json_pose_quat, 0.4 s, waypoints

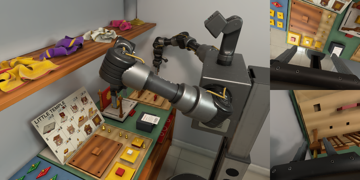R 519 -657 163, 0 0 -100, 6 100 0, 50. L 505 148 355, 0 0 -100, 0 -100 0, 110. Base. Camera 135 860 884, 32 -80 -51, -93 -37 0
{"right": {"position": [0.519, -0.657, 0.163], "rotation": [0.001, 0.029, 1.000, -0.001], "gripper": 0.050}, "left": {"position": [0.505, 0.148, 0.355], "rotation": [0.000, -1.000, 0.000, 0.000], "gripper": 0.110}, "base": [0.000, 0.000, 0.000]}

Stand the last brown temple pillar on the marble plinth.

{"right": {"position": [0.518, -0.656, 0.163], "rotation": [0.000, 0.029, 1.000, 0.000], "gripper": 0.010}, "left": {"position": [0.506, 0.149, 0.355]}}
